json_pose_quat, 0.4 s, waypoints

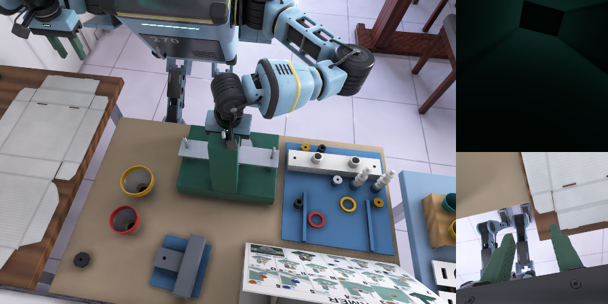R 322 -237 323, -1 0 -100, 0 -100 0, 43. L 461 211 175, 1 0 -100, 0 -100 0, 41. Base. Camera 887 277 871, -50 -8 -86, -14 99 -1
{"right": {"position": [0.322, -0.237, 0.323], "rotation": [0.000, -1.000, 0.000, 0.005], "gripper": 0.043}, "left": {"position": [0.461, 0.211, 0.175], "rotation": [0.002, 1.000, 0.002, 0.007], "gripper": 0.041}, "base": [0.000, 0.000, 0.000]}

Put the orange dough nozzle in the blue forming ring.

{"left": {"position": [0.461, 0.211, 0.163], "gripper": 0.031}}
